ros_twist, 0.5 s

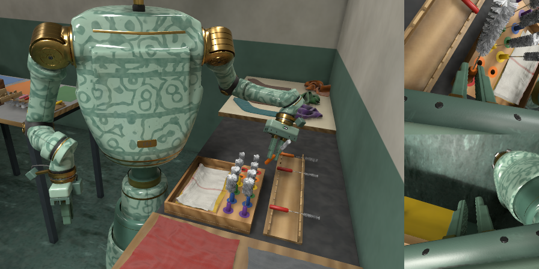R 247 -237 46, 13 -1 -99, -99 9 -13, 15. L 164 437 127, 36 -39 -85, -23 -92 33, 13. Base. Camera 987 -77 646, -86 26 -43, 27 96 5

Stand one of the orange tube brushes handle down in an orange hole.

right_twist: {linear: {x: 0.000, y: 0.000, z: 0.000}, angular: {x: 0.00, y: 0.00, z: 0.00}}
right_gripper: {position: 0.015}
left_twist: {linear: {x: -0.030, y: -0.082, z: 0.001}, angular: {x: 0.04, y: -0.51, z: -0.39}}
left_gripper: {position: 0.010}
cmd_vel: {linear: {x: 0.000, y: 0.000}, angular: {z: 0.000}}
